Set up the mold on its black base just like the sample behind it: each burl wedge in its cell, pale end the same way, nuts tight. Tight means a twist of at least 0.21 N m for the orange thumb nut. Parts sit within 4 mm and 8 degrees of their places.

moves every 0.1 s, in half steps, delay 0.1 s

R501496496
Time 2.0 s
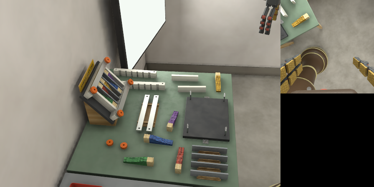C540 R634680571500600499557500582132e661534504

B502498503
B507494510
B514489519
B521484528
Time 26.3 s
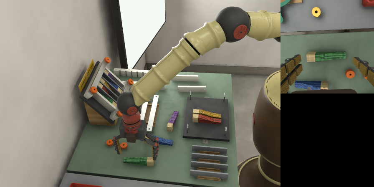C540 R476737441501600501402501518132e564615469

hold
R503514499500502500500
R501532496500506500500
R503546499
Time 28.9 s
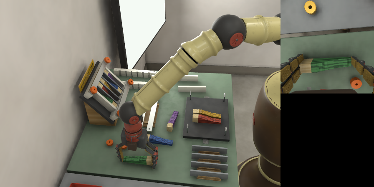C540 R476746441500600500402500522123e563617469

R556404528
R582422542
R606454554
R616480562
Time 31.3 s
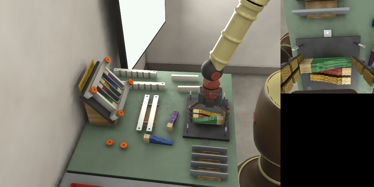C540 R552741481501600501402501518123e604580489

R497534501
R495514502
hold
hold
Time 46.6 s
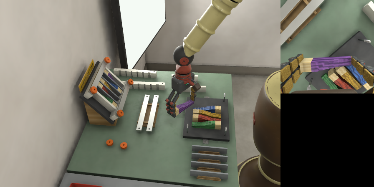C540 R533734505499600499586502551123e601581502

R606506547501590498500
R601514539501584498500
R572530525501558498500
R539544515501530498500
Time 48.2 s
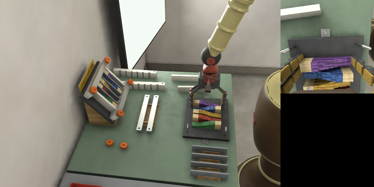C540 R558746514500600500598500482123e604583507

hold
hold
R502498501500500500514
hold
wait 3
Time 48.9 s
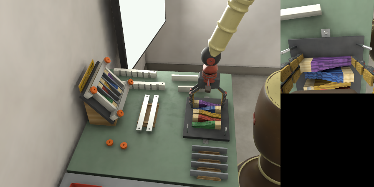C540 R558746514500600500598500482123e604583507

hold
hold
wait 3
R504480501
R503458503499498502460
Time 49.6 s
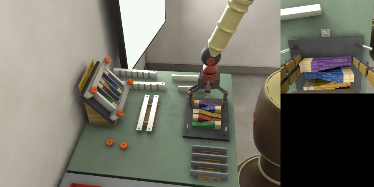C540 R558746514500600500598500482132e605582506

R493428506499486502460
R480412512500472500460
R447416531501454498500
R420436553501442498500
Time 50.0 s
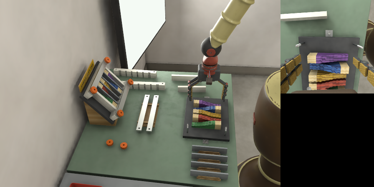C540 R555731516498600500600502496131e614575506

R398466570499436497460
R387486577500434500460
R386494574500434500460
R387494570502434501460
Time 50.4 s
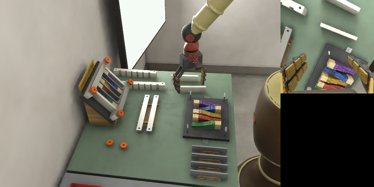C540 R533725530500600499591500542102e600580513

R389494571501434503460
R388496573501436503460
R391500576501436503466
R393506577501436503500
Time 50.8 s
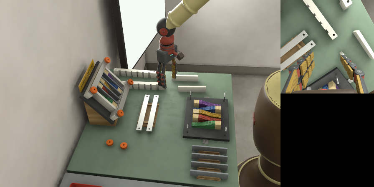C540 R509724545501600499561500579065e585592521

R397510572501438503500
R405514562503444503500
R436520540502460505500
R468522518500476504500
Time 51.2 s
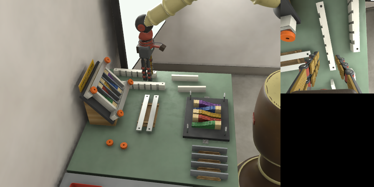C540 R487728559502600499523501597045e572606528

R492512505501490503500
hold
R501496498
hold
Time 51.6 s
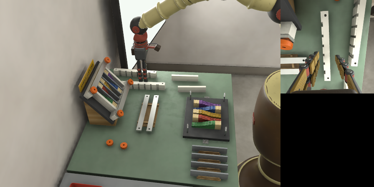C540 R485730561501600499516501599045e571608529

hold
hold
hold
R503496497
hold
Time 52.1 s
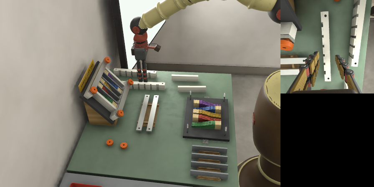C540 R485730561500600499516500599045e571607529

hold
hold
R505514498
R506530496
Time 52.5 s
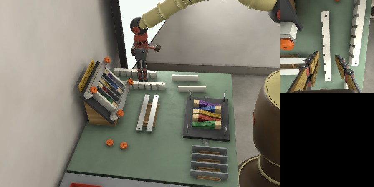C540 R485730560500600500516500599045e571607529

R505544493
R500544496
R501536496
R503522499
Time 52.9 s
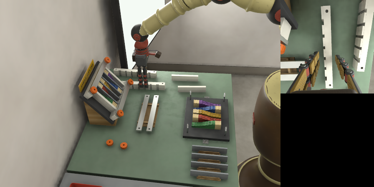C540 R485741559501600499516501599045e568613529

hold
R503498499
hold
R503498499500500500467
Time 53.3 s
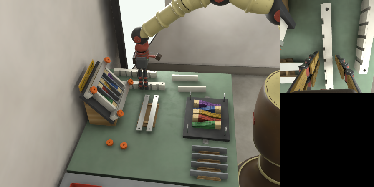C540 R485742559500600499516500599045e568613529

hold
R502496501
hold
hold
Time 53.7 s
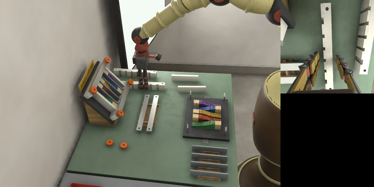C540 R485742559501600499516500599041e568613529

hold
hold
hold
hold
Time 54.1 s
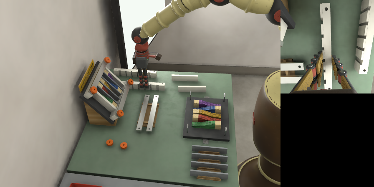C540 R485742560501600499516500599023e568613529

hold
hold
hold
R501478498500502500500
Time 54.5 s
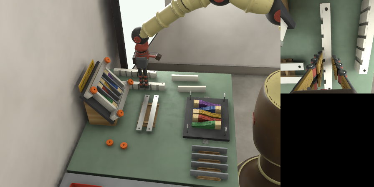C540 R485742560501600499516500599022e568613529

R504454495500508500500
R516420487499524502500
R536400473499538502500
R564410452500546500500
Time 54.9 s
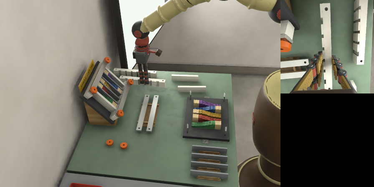C540 R488729557499600499532501595022e574603526

R589438431501548498500
R604470420499550497500
R606484419499550497500
R604494418499550497500
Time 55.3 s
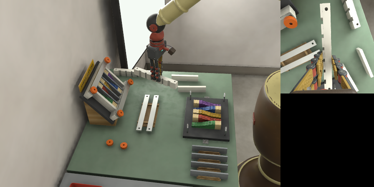C540 R508720541499600500563501578022e590587517

R601496417499550497500
R604498418496550499500
R608498419496548499500
R611494418498550499500
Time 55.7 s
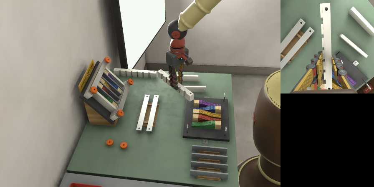C540 R527720526499600500584501554022e601580510

R608490413499550497500
R605492410499550497500
R604498414498548499500
R604500418498548499500
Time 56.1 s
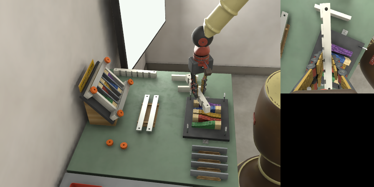C540 R552720505499600501599501516022e621571500

R601498425496548499500
R588502439496540499500
R567508455496528499500
R541512471499518497500
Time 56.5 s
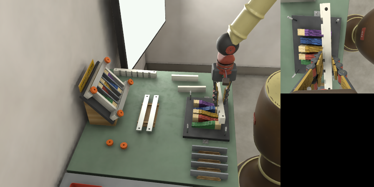C540 R570721492498600500599502487022e634568496

R521510484499510497500
R508506495
R504500500
hold
